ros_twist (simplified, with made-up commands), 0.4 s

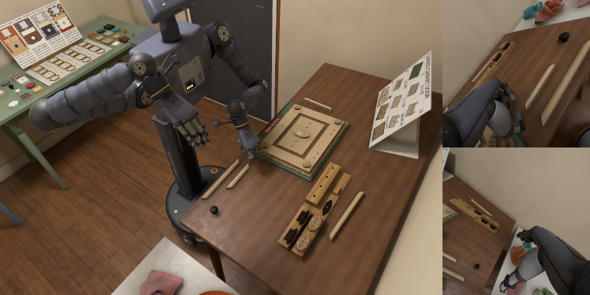R 401 -300 451, 0 0 -100, 100 0 0, 96, tips 15 -12 123, 21 106 124, 4 106 125, -13 107 122, -28 104 102. L 383 -15 57, 0 0 -100, -91 42 0, 13, tips 17 -27 106, 17 -67 108, 6 -43 74, -10 -40 66, -22 -39 60. Base. Camera 919 -704 1052, -49 49 -72, 78 61 -11

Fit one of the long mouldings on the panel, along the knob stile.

right_twist: {linear: {x: 0.000, y: -0.001, z: 0.000}, angular: {x: 0.00, y: 0.00, z: 0.00}}
right_gripper: {position: 0.096}
right_thumb: {thumb_x: 0.000, thumb_y: 0.000, thumb_z: 0.000}
right_index: {index_x: 0.000, index_y: 0.000, index_z: 0.000}
right_middle: {middle_x: 0.000, middle_y: 0.000, middle_z: 0.000}
right_ring: {ring_x: 0.000, ring_y: 0.000, ring_z: 0.000}
right_little: {little_x: 0.000, little_y: 0.000, little_z: 0.000}
left_twist: {linear: {x: -0.073, y: -0.166, z: -0.005}, angular: {x: -0.01, y: -0.01, z: 0.70}}
left_gripper: {position: 0.013}
left_thumb: {thumb_x: 0.000, thumb_y: 0.000, thumb_z: 0.000}
left_index: {index_x: 0.000, index_y: 0.000, index_z: 0.000}
left_middle: {middle_x: 0.000, middle_y: 0.000, middle_z: 0.000}
left_ring: {ring_x: 0.000, ring_y: 0.000, ring_z: 0.000}
left_little: {little_x: 0.000, little_y: 0.000, little_z: 0.000}
cmd_vel: {linear: {x: 0.000, y: 0.000}, angular: {z: 0.000}}
